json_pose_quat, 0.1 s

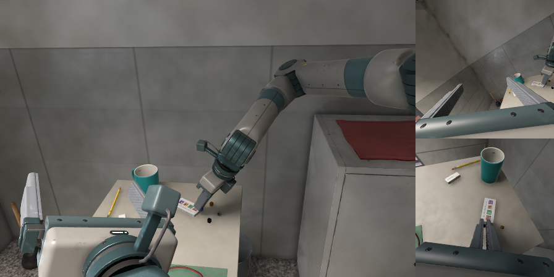R 551 -383 49, 44 -23 -87, -47 -88 0, 8. L 635 23 386, 60 -80 -7, -75 -52 -42, 128. Camera 411 365 641, 13 -89 -44, -99 -13 -3
{"right": {"position": [0.551, -0.383, 0.049], "rotation": [0.062, 0.937, -0.235, 0.250], "gripper": 0.008}, "left": {"position": [0.635, 0.023, 0.386], "rotation": [0.168, 0.569, -0.461, 0.660], "gripper": 0.128}}

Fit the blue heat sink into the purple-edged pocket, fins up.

{"right": {"position": [0.602, -0.421, 0.049], "rotation": [0.063, 0.935, -0.243, 0.251], "gripper": 0.005}, "left": {"rotation": [0.168, 0.568, -0.461, 0.660]}}
